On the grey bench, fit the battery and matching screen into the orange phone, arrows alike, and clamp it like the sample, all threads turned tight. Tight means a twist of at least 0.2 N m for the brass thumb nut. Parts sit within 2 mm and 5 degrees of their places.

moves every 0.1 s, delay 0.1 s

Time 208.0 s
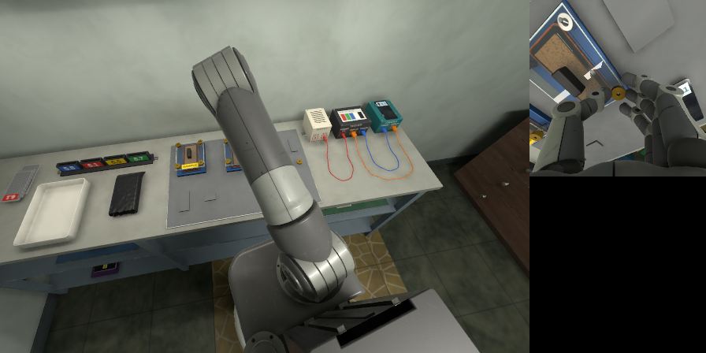C557 R485706410500600500583500444022t500478676i530515677m500523679r470515677e482564342

R501501499500482500500t500496500i500505500m500504500r500505500
R500501499500460500500m500503500
R500500500500450500500i500503500r500504500
R500499500500449500500i500505501m500500499r500504501
R500499501500450500500r500504501
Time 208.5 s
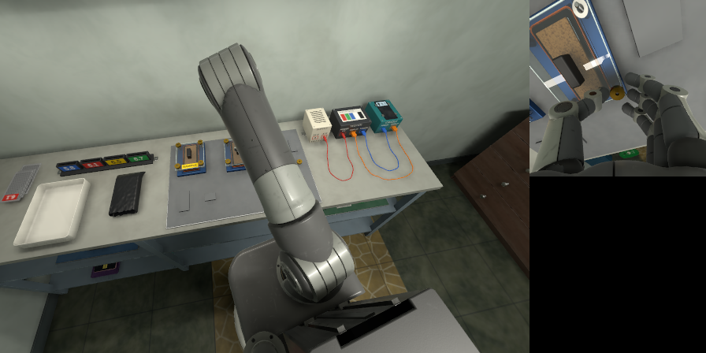C557 R485706410500600500600500492030t500473676i530520677m500527679r470521677e489562345

R500500500500450500500i500504501m500499500r500503501
R500500500500450500500t500499500m500499500r500503501
R500500500500450500500e524497507
R500500500500450500500
R501499500500450500500i500501500
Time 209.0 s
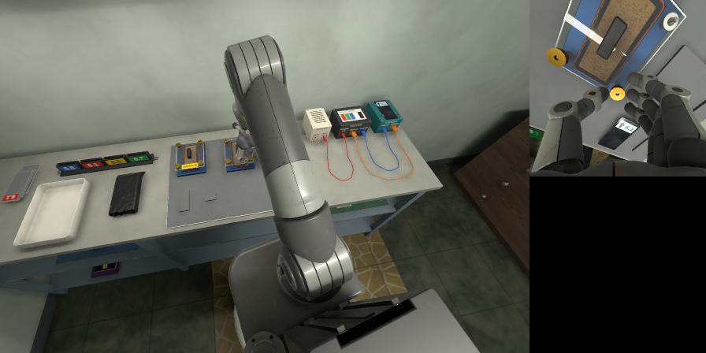C557 R485706410500600500562500578030t500472676i530525678m500526678r470525678e501560349

R500499500500450500500
R500500500500450500500
R500501500499450500500
R500500500499450500500
R500500500500450500500
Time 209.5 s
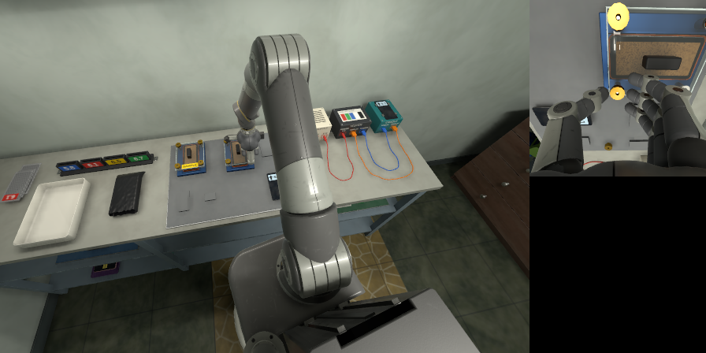C557 R485706410500600500479500598030t500472676i530525678m500526678r470525678e509561351

R500500499500449500500
R500500499500449500500
R500500500500450500500
R501501500500450500500
R500500500500450500500
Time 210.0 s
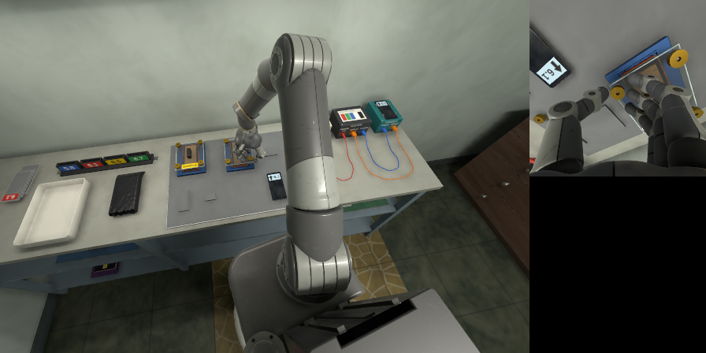C557 R485706410500600500407500537030t500472676i530525678m500526678r470525678e519562354

R500500500500450500500
R500500500500450500500
R500500500500450500500
R500500500500450500500
R500500500500450500500
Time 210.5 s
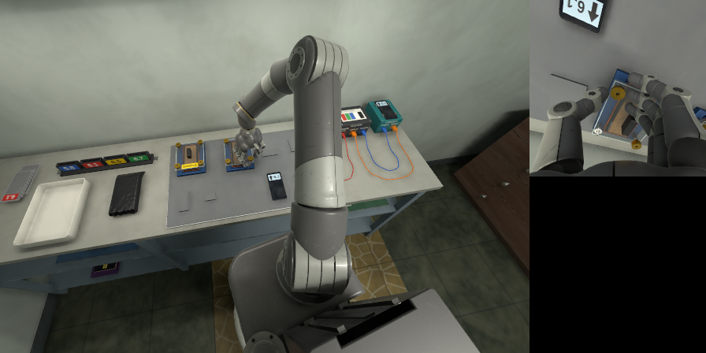C557 R485706410500600500417500444030t500472676i530525678m500526678r470525678e529565356

R500500500500450500500
R500500500500450500500
R500500500500449500500t500503500i500498501m500496500r500497500
R500500500500449500500t500505500i500496501m500495500r500495500
R500500500500452500500m500495500r500495500e513508503
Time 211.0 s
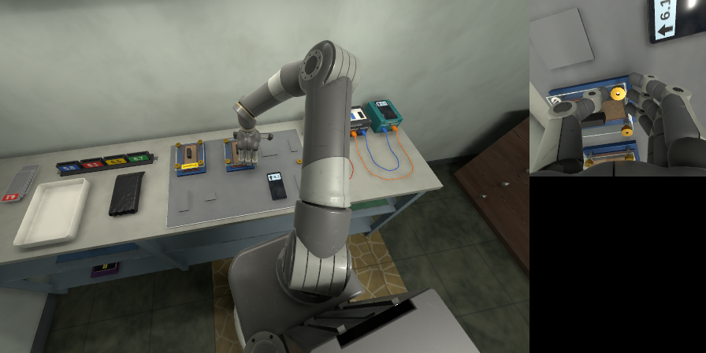C557 R485706410500600500500500400029t500473676i530525678m500525678r470525678e536569358

R500500500500470500500t500505500i500495500m500495500r500495500
R500500500500489500500t500501499i500499499m500498499r500500499
Rt500504498i500498498m500497498r500499499
Rt500508497i500497498m500495498r500498499
R500500499500503500500m500494498r500497499
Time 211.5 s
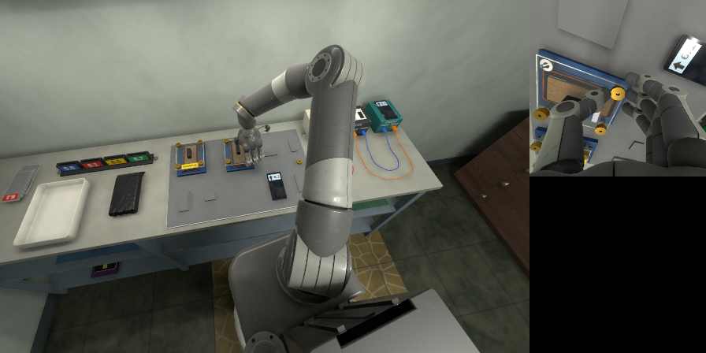C557 R485706410500600500546500411023t500476675i530520678m500522678r470520677e540572359

R500500499500520500500
R500500499500540500500t500507498i500498500m500493498r500498500
R501500499500549500500
R501500499500551500500
R500500499500551500500t500507498i500499500m500493498r500499500
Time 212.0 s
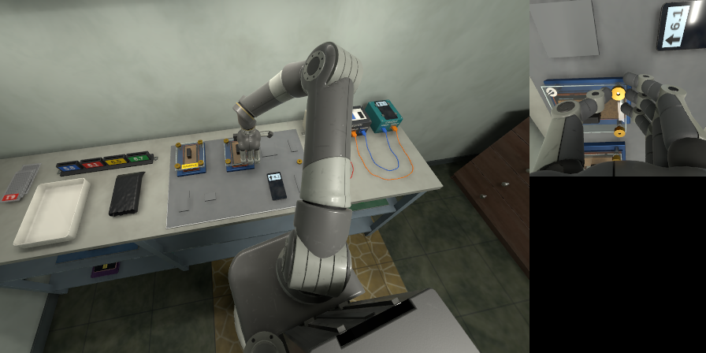C557 R485706410500600500497500400021t500478675i530517676m500522678r470517677e536569358

R500500499500551500500i500499500e489495498
R500500499500551500500m500492498
R500500500499550500500r500499500
R500500500499550500500t500507498i500499500
R500500500500551500500
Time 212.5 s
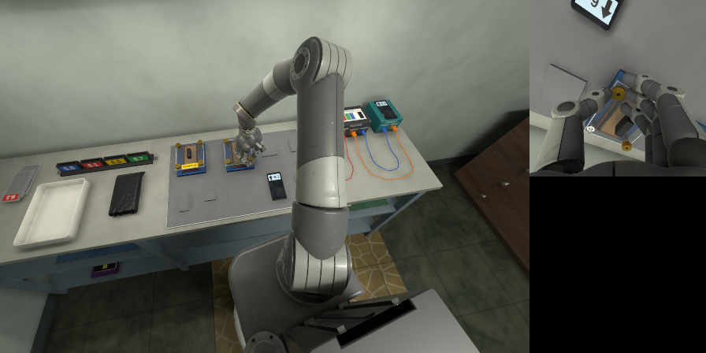C557 R485706410500600500415500447020t500479675i530516676m500522678r470516677e529566357

R499499500500551500500t500507498
R499500500500550500500m500491498r500499500
R499500500500550500500t500508498
R500499500500551500500
R500500501500550500500i500499500
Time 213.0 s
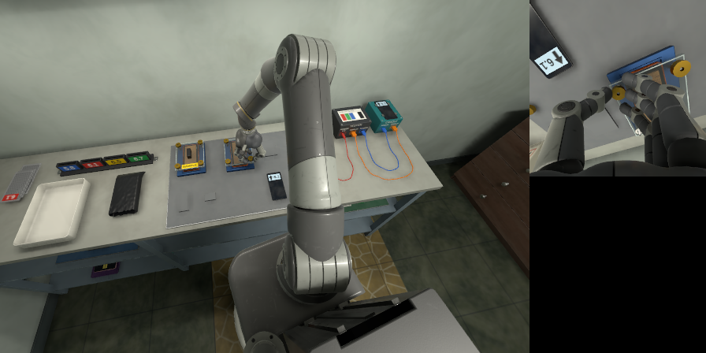C557 R485706410500600500409500541020t500479675i530515676m500522679r470515677e520562354

R500500501500550500500m500491497
R500500501500550500500t500507498
R500500501500551500500t500506498i500501501m500492498
R500500501500551500500t500505498m500493498r500501500
R500500501500550499500
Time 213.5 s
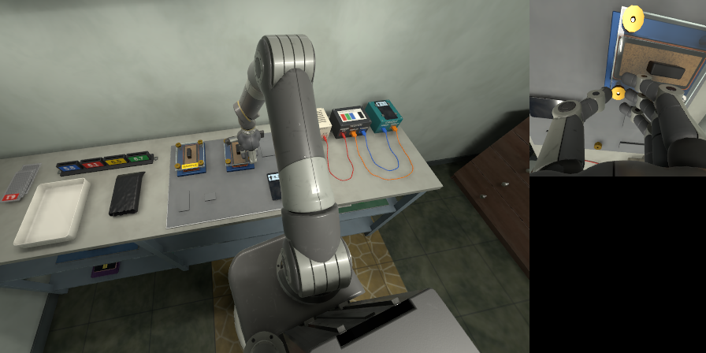C557 R485706409500600500483500599020t500478676i530515677m500522679r470515677e509561351

R500500501500550499500t500504498i500501500
R500500501501550500500
R501500500501550500500t500506498
R500500500500551500500t500508498i500499500m500493498e483501494
R500500500500551500500t500510497i500498499m500492497r500499499
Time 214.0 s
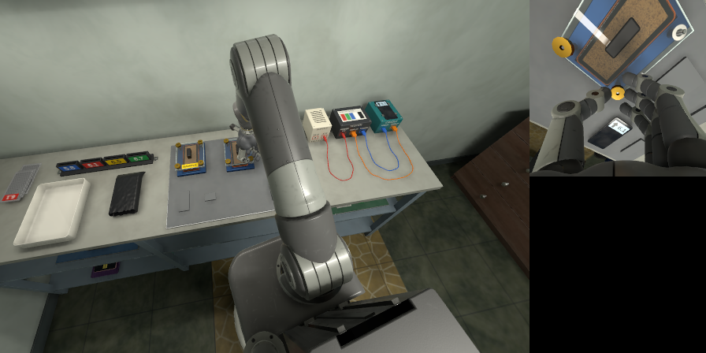C557 R485706410500600500572500569021t500477676i530516677m500521679r470515677e498560348

R501500500500550500500
R501500500500550500500t500508497r500499500
R501500501500550500500t500506498m500493498
R501500500500550500500t500502499m500497499
R501500500500548499500t500499500i500501500m500501500r500501500
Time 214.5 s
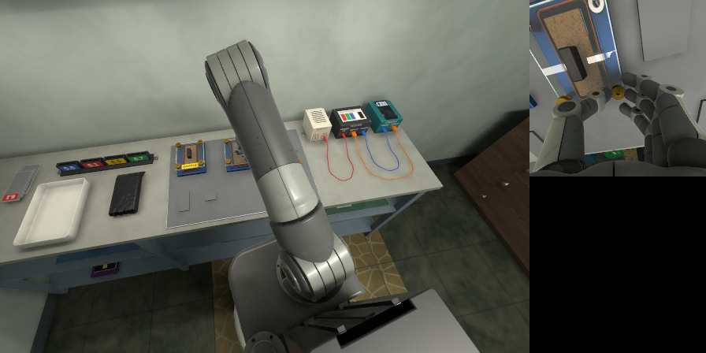C557 R485706410499600500595501469020t500478676i530514676m500522679r470514677e485563343

R501500500500531499500t500498500i500503500m500502500r500503500
R500501500500508500500t500497500i500504501m500503500r500504500
R501501500500482500500t500496500i500505501m500504500r500505500
R501500499500460500500t500495500i500507501r500507501
R500500499500450500500i500507501m500501499r500506501
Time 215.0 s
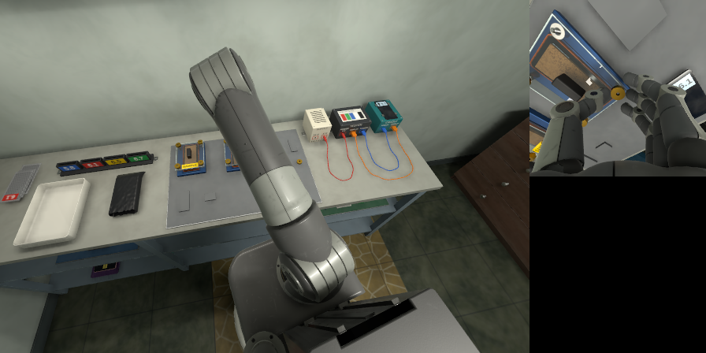C557 R485706410500600500585500447027t500475676i530518677m500525679r470518677e483564342

R499500500500449500500t500499500r500505501
R500499501500449500500e524495508
R500500500500450500500i500502500
R500500500500450500500
R500500500500450500500
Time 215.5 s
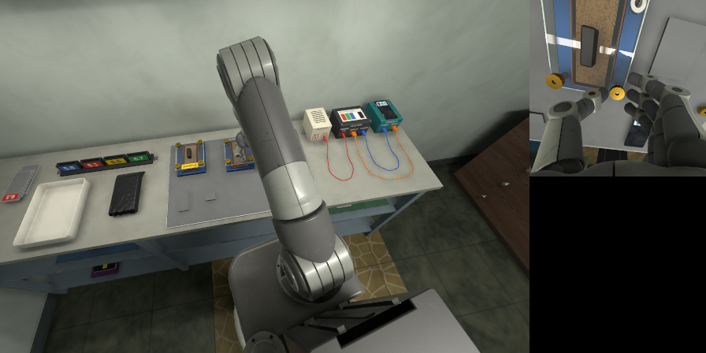C557 R485706410500600500587500549031t500472676i530525678m500526678r470524678e497561347

R500499500500450500500r500501500
R500499500500449500500
R500500500500449500500
R500501500499450500500
R500500500499450500500
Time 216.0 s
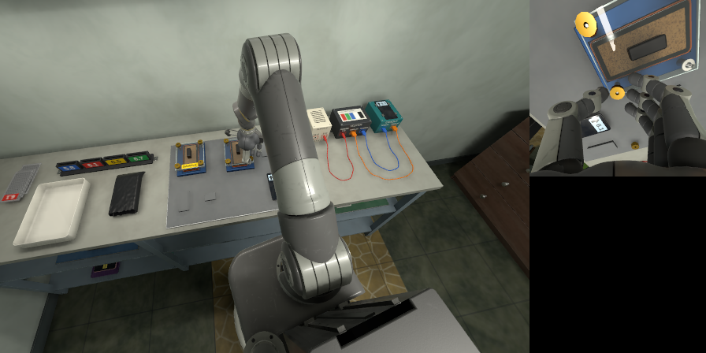C557 R485706410500600501517499598031t500472676i530526678m500526678r470525678e505560350

R501500500500450500500t500503500i500497500m500497500r500498500
R501500499500450500500t500505500i500496500m500495500r500496500
R500500499500452500500t500505500i500496500
R500500500500469500500t500505500i500496500m500499500r500496500
Rt500501500i500501500r500501500
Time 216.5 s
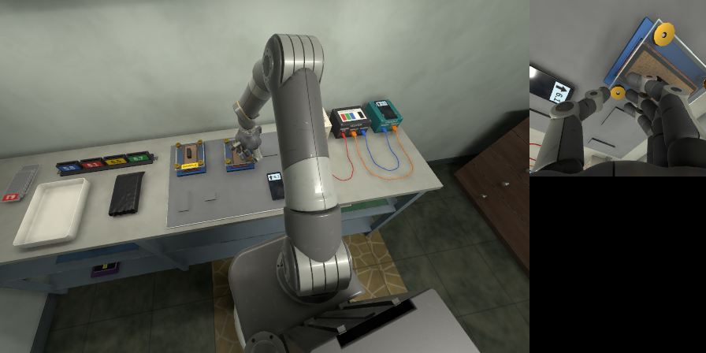C557 R485706410500600500425500566024t500476676i530522678m500523678r470522678e516561353

Rt500503499i500499500m500497499r500499500
Rt500506497i500498499m500494498r500498499
R500500500500502500500t500509497i500496499m500493498r500496499
R499500500500516500500t500508497
R499500500500532500500m500493498
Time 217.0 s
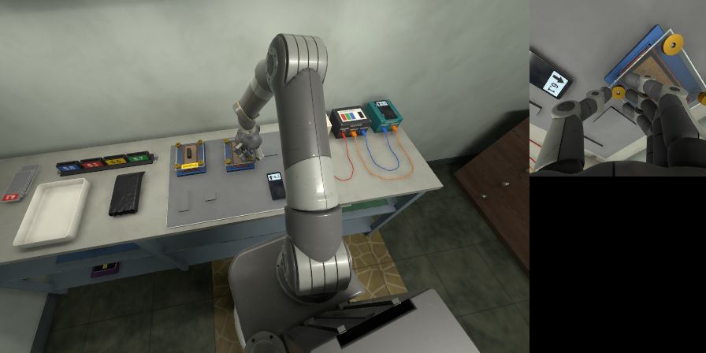C557 R485706410500600500423500564022t500478675i530520677m500523678r470520677e516561353

R499500501500539500500t500508497i500498499m500492498e490498497
R499500501500540500500t500506498i500499500m500494499r500499500
R499500501500541500500t500502499m500498499
R498500501500539500500t500499500i500502500m500501500r500501500
R499500501501525500500t500497500i500503500m500503500r500503500
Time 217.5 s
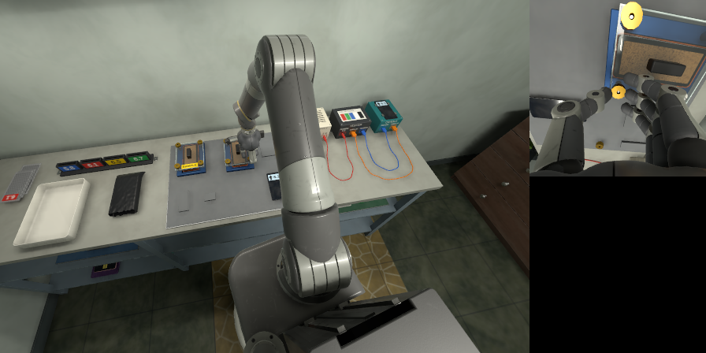C557 R485706410500600500483500599021t500478675i530517677m500522678r470518677e509561351

Rt500497500i500505500m500504500r500505500
R500499500t500498500
R499498500m500501500
R500495500t500499500
R500493500t500499500i500501500
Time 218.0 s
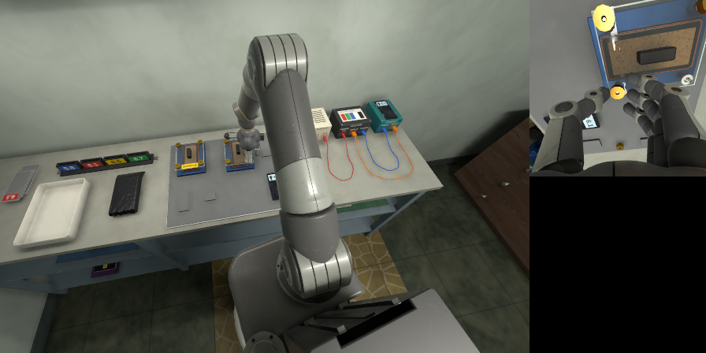C557 R485705410500600500505500600028t500475675i530522677m500526678r470522677e507560350

R500491499t500498500i500502501r500502501
R500490499i500502501
R500493500i500502501r500502501
hold
Ri500501500r500501500
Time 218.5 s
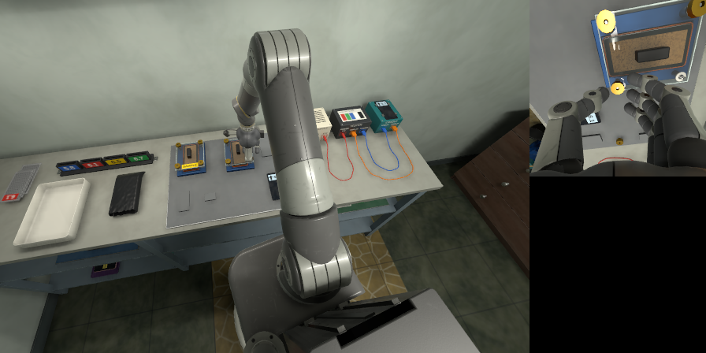C557 R485701410500600501505499600030t500473675i530524678m500526678r470524678e508557348

Ri500501500r500501500
hold
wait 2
R506497500t500496500i500503500m500503500r500503500
R513495501500499500500
R521496501500494500500i500503500r500503500
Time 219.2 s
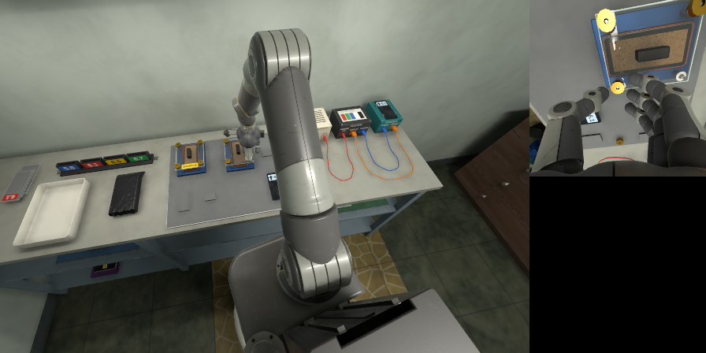C557 R487700410500600501505499600033t500471675i530526678m500527678r470526678e510556348

R526500501500488500500m500501500
R528502502500484500500
R529502502500482500500
R529503501499482500500
R529504501499482500500
